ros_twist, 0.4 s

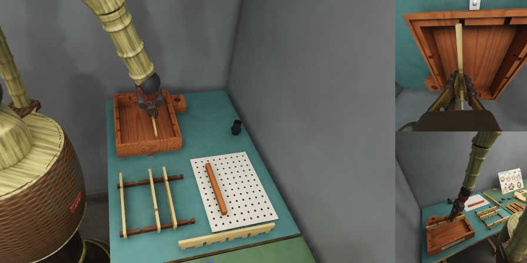R 304 469 969, -11 48 -87, -91 -40 -10, 8. Base. Camera 584 -428 1743, -7 73 -68, 98 16 8

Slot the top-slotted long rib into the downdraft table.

twist: {linear: {x: 0.001, y: -0.004, z: -0.013}, angular: {x: -0.06, y: -0.03, z: 0.00}}
gripper: {position: 0.000}
cmd_vel: {linear: {x: 0.000, y: 0.000}, angular: {z: 0.000}}
